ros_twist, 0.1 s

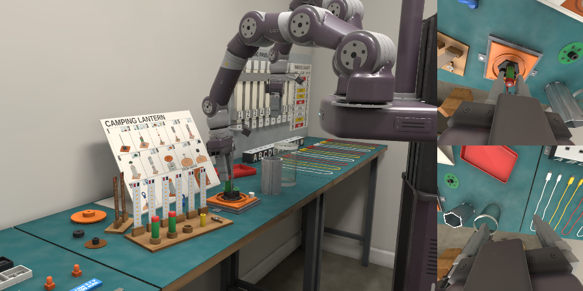R 323 -433 254, 0 0 -100, 0 -100 0, 94. L 425 -36 88, -20 4 -98, -20 -98 0, 27. Base. Camera 144 1152 407, 25 -95 -18, -97 -25 2

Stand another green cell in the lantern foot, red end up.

right_twist: {linear: {x: 0.000, y: 0.000, z: 0.000}, angular: {x: 0.00, y: 0.00, z: 0.00}}
right_gripper: {position: 0.094}
left_twist: {linear: {x: 0.000, y: -0.002, z: 0.150}, angular: {x: 0.00, y: 0.00, z: 0.00}}
left_gripper: {position: 0.027}
cmd_vel: {linear: {x: 0.000, y: 0.000}, angular: {z: 0.00}}
